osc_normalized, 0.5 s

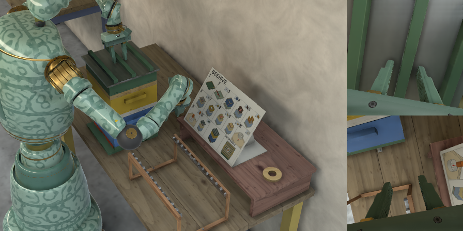R 468 -336 224, 0 35 -94, 100 0 0, 45. L 374 -76 388, 0 -21 -98, -100 0 0, 39. Base. Camera -428 -1832 1664, 40 66 -64, 86 -52 0

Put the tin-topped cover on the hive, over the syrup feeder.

[0.000, 0.000, 0.000, 0.000, 0.000, 0.000, 0.17, -0.007, 0.079, 0.165, 0.000, 0.000, 0.000, 0.29, 0.000, 0.000, 0.000]
